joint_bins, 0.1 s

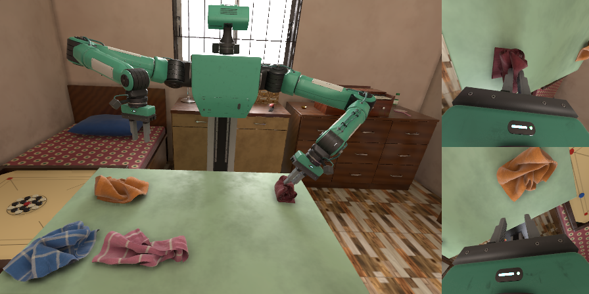R joints 121 62 -122 121 -80 79 -106, 483 -311 985, 0 0 -100, -34 -94 0, 41. L joints 68 63 -85 106 106 -58 28, 531 247 840, -1 -56 -83, -6 -83 56, 11. Torso joints 605. Base. Camera 1306 -35 1320, -92 2 -40, 0 100 4

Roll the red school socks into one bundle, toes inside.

128 128 128 128 128 128 128 94 119 130 133 122 146 131 109 15 128 128 128 128
